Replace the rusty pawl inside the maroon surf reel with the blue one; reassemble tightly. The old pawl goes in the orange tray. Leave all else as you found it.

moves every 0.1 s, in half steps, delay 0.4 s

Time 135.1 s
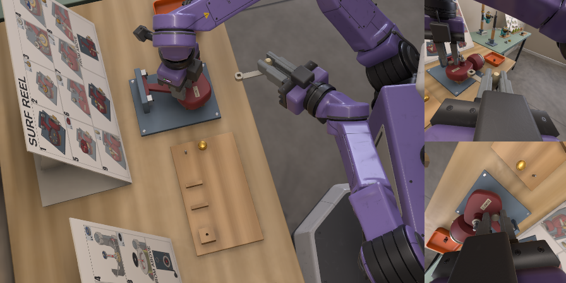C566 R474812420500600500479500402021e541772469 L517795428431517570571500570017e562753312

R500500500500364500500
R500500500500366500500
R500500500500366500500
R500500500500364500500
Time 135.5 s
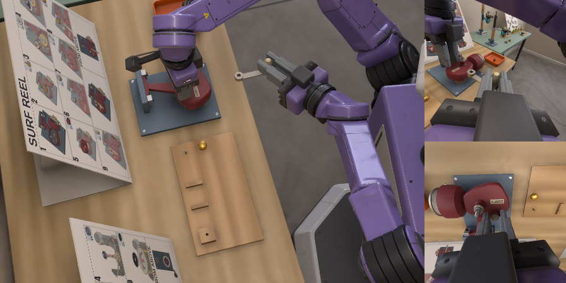C566 R474812420500600500549500413021e541772468 L517795428431517570571500570017e562753312

R500500500500364500500
R500500500500364500500
R500500500500364500500
R500498500500364500500
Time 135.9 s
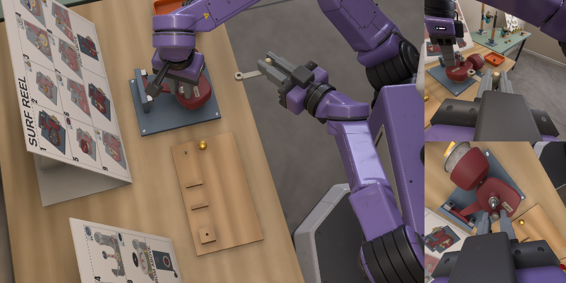C566 R474812420500600500599500488021e541771468 L517795428431517570571500570017e562753312

R500498500500390500500
R500498500500434500500
hold
hold
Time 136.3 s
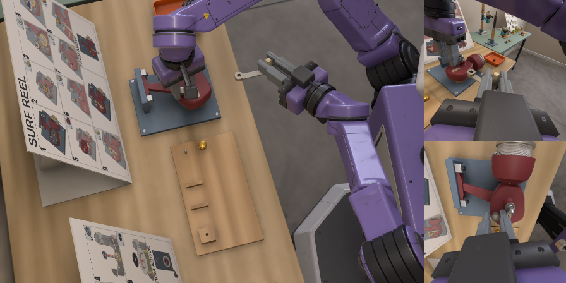C566 R474812420500600500575500566021e541771468 L517795428431517570571500570017e562753312

hold
hold
R502500500500500500479
hold
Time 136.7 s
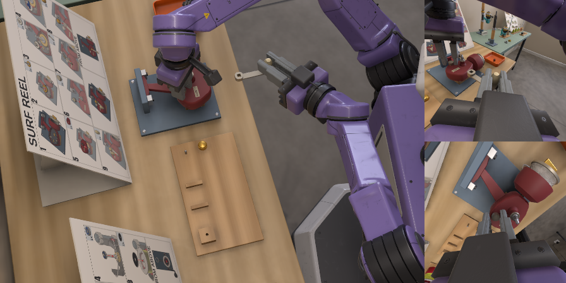C566 R474812420500600500544500590021e541771468 L517795428431517570571500570017e562753312

hold
R500500498
R500500498500526500500
R500500498500570500500
R500500498500608500500
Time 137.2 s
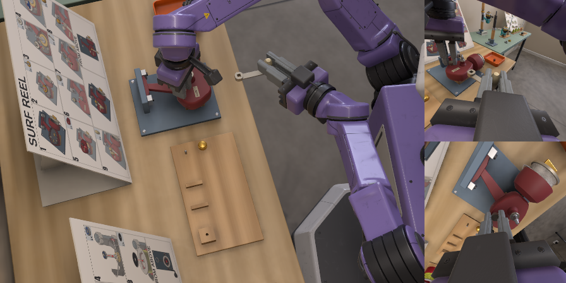C566 R474812420500600500544500590014e542771468 L516795428431517570571500570017e562753312

R500500498500628500500
R500500498500634500500
R500500498500636500500
R500500498500636500500
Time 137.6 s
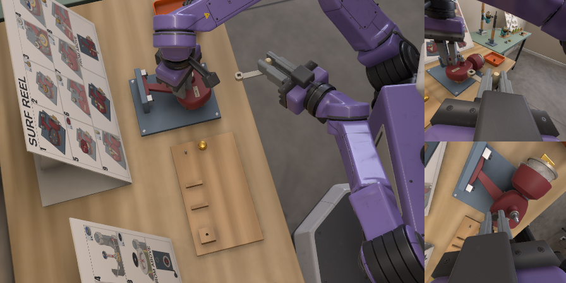C566 R474812420500600500564500576013e541771468 L517795428431517570571500570017e562753312

R500500498500634500500
R500500498500634500500
R500500500500636500500
R500500500500636500500
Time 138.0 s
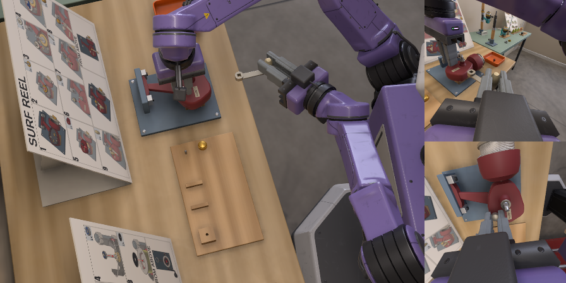C566 R474812420500600500600500505013e541771468 L517795428431517570571500570017e562753312

R500500500500636500500
R500500500500636500500
R500500500500636500500
R500500500500634500500
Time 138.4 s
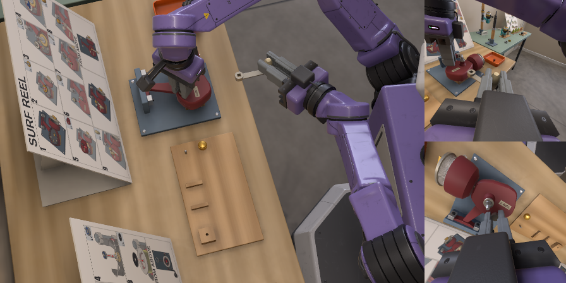C566 R474812420500600500571500430013e541772468 L517795428431517570571500570017e562753312

R500500500500634500500
R500500500500636500500
R500500500500636500500
R500500500500636500500
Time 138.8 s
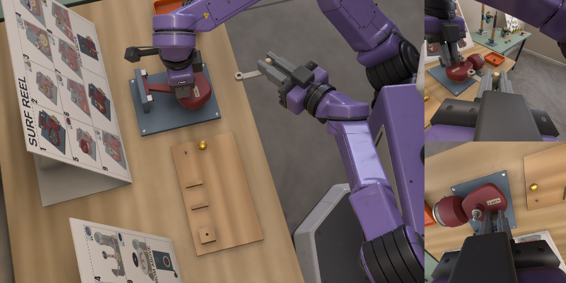C566 R474812420500600500496500400013e541772468 L517795428431517570571500570017e562753312

R500500500500634500500
R500500500500636500500
R500500500500636500500
R500500498500636500500
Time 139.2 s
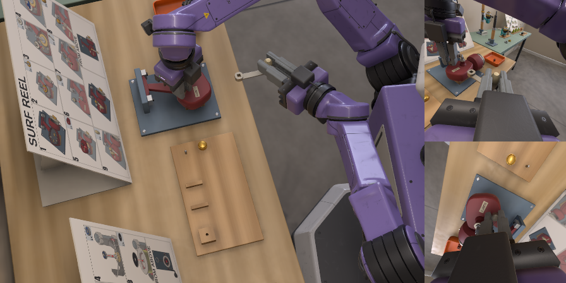C566 R474812420500600500423500436013e541773469 L517795428431517570571500570017e562753312

R500500498500634500500
R500500498500634500500
R500500498500636500500
R500500498500612500500
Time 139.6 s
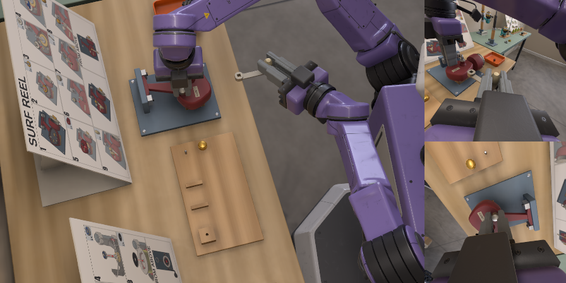C566 R474812420500600500401500514013e540773469 L517795428431517570571500570017e562753312

R500500498500566500500
hold
hold
hold
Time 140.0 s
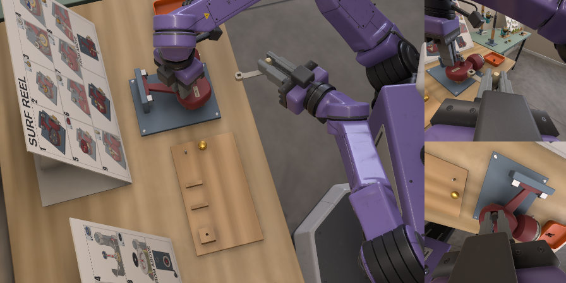C566 R474812420500600500443500582013e540774469 L517795428431517570571500570017e562753312

R500500498500500500514
R500500498498500500507
hold
hold
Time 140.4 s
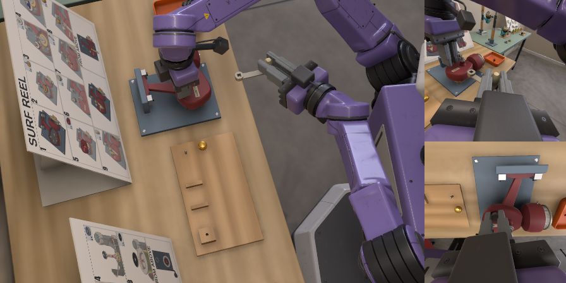C566 R474812420500600500460500592013e540774469 L517795428431517570571500570017e562753312

R502500502500492500500
R502500500500454500500
R500500500500410500500
R500498500500378500500
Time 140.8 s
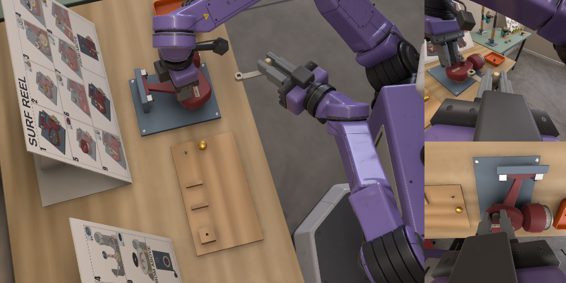C566 R474812420500600500460500592020e540774469 L516795428431517570571500570017e562753312

R500498500500368500500
R500500500500364502500
R500500500500364502500
R500500500500364502500
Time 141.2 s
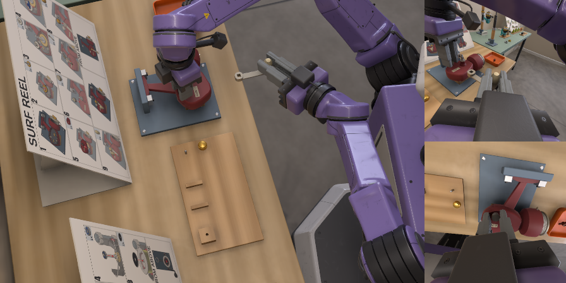C566 R474812420500600500432500573020e540774469 L517795428431517570571500570017e562753312

R500500500500366500500
R500500498500366500500
R500500498500364500500
R500500500500364502500
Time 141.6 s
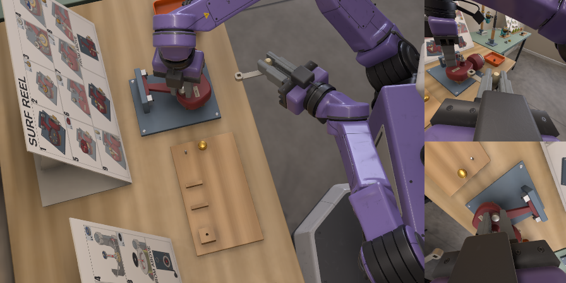C566 R474812420500600499400500499020e540773469 L517795428431517570571500570017e562753312

R500500500500364502500
R502500500500366502500
R502498500500366500500
R500498500500364500500
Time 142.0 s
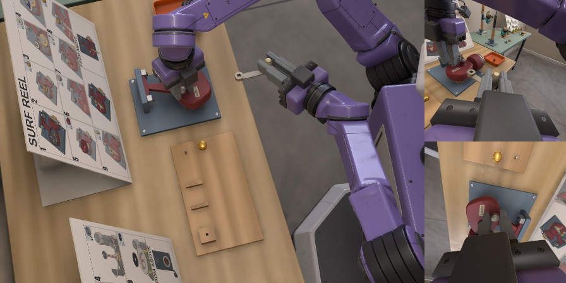C566 R474812420501600500433500425020e541773469 L517795428431517570571500570017e562753312

R500498500500364500500
R500500500500364500500
R500500500500366500500
R500500500500366500500
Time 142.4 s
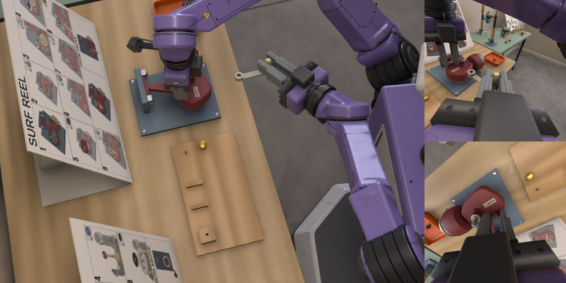C566 R474812420500600500510500400020e541772468 L517795428431517570571500570017e562753312

R500500500500364500500
R500500500500364500500
R500500500500364500500
R500500500500366500500
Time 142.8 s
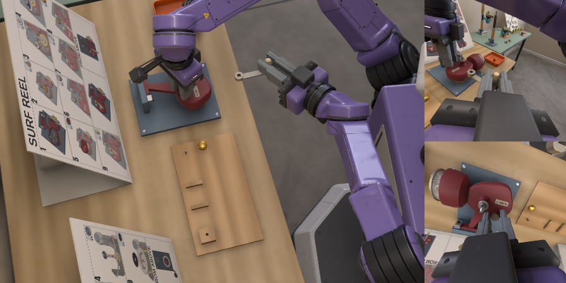C566 R474812420500600500574500433020e541772468 L517795428431517570571500570017e562753312

R500500500500366500500
R500500500500364500500
R500500500500372500500
R500498500500410500500
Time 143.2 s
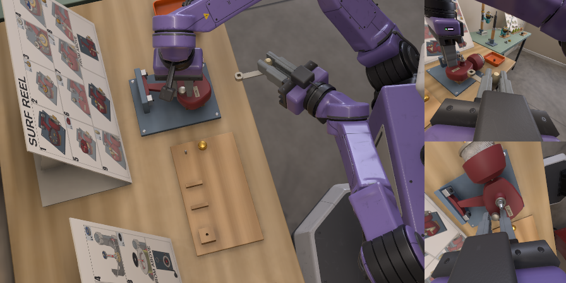C566 R474812420500600500598500520020e541771468 L517795428431517570571500570017e562753312

hold
hold
R502500498500498500500
hold
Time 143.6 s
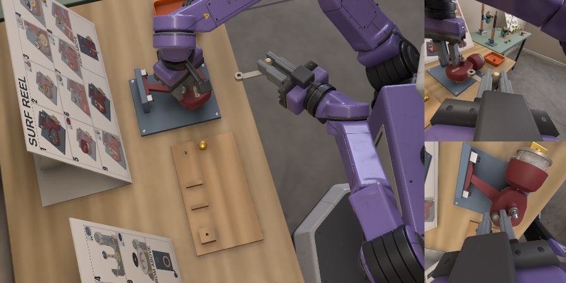C566 R474812420500600500561500579020e541771468 L517795428431517570571500570017e562753312

R500500500500500500480
hold
hold
hold
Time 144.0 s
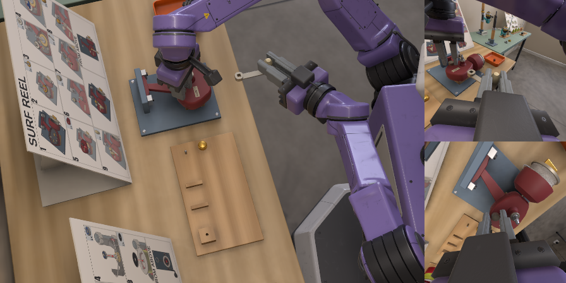C566 R474812420500600500544500590020e542771468 L517795428431517570571500570017e562753312

R500500500500526500500
R500500498500570500500
R500500498500608500500
R500500498500628500500
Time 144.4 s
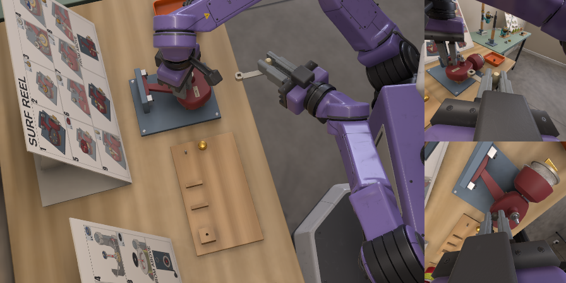C566 R474812420500600500544500590014e542771468 L517795428431517570571500570017e562753312

R500500500500634500500
R500500500500636500500
R500500500500636500500
R500500500500634500500
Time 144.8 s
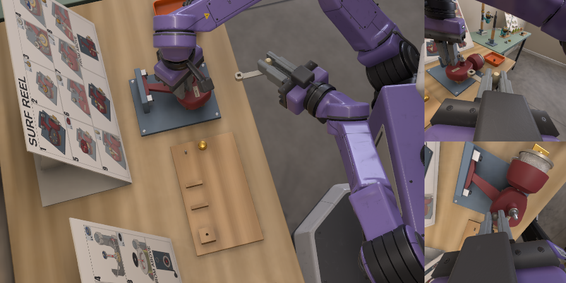C566 R474812420500600500578500562014e541771468 L517795428431517570571500570017e562753312

R500500500500634500500
R500500500500636500500
R500500500500636500500
R500500500500636500500
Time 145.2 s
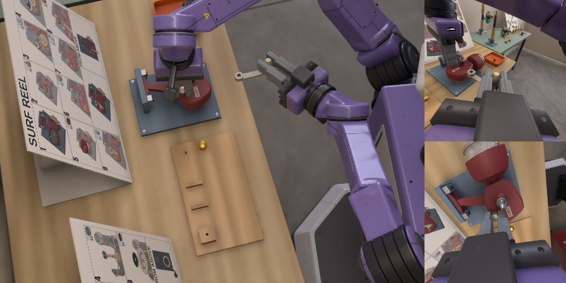C566 R474812420500600500599500484014e541771468 L517795428431517570571500570017e562753312

R500500500500636500500
R500500500500636500500
R502500500500634500500
R502500500500634500500
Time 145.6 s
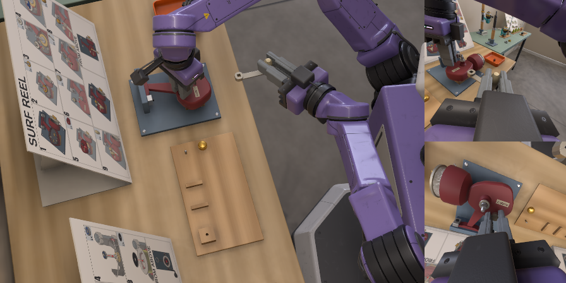C566 R474812420500600500555500416014e541772468 L517795428431517570571500570017e562753312

R502500500500636500500
R502500500500636500500
R502500498500636500500
R502500498500634500500
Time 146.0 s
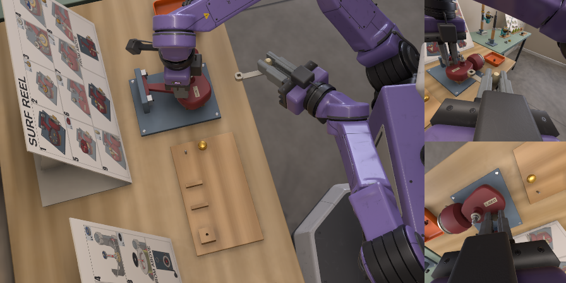C566 R474812420500600500475500403014e541772469 L516795428431517570571500570017e562753312

R502500498498634500500
R502500498498636500500
R502500498498636500500
R500500498500636500500
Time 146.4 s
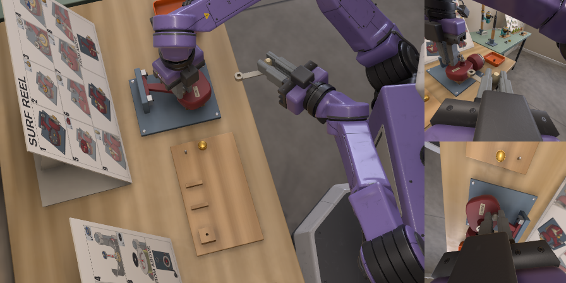C566 R474812420500600500412500453014e541773469 L516795428431517570571500570017e562753312

R500500498500634500500
R500500498500634500500
R500500498500610500500
R500500498500566500500
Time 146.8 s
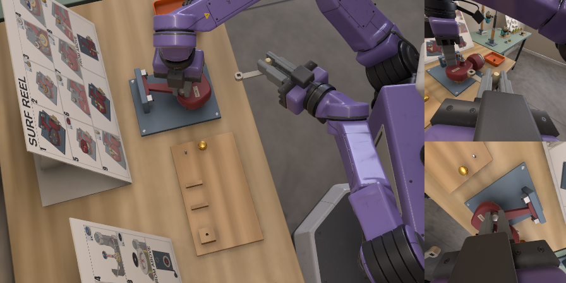C566 R474812420500600500406500534014e540773469 L516795428431518570571500570017e562753312

R500500498500528500500
hold
hold
hold
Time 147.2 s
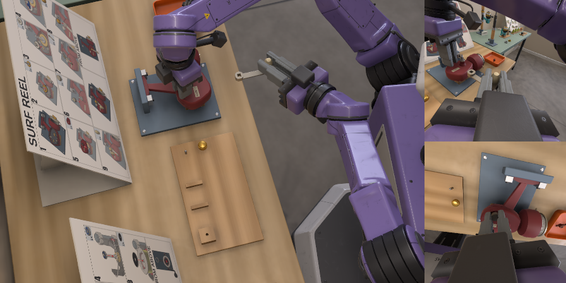C566 R474812420500600500449500586014e540774469 L517795428431517570571500570017e562753312

R500500498498498500515
R500500498498498500507
hold
hold
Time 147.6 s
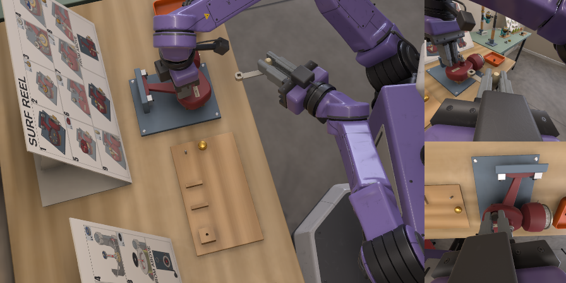C566 R474812420500600500461500592014e540774469 L517795428431517570571500570017e562753312

R500500500500474500500
R500500500500430500500
R500500500500392500500
R500498500500372502500
